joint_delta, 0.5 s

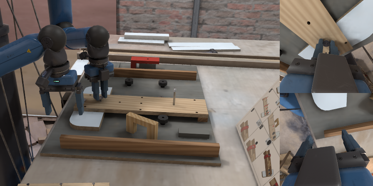R joints -13 -17 133 0 -112 -95, 321 -160 924, 6 2 -100, 95 31 6, 90. L joints -33 -10 117 0 -108 0, 323 58 871, 0 0 -100, -55 -84 0, 22. Torso joints 735. Base. Camera 829 -846 1411, -32 83 -46, 93 37 2

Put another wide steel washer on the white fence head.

L501499487500515499478 B500500500
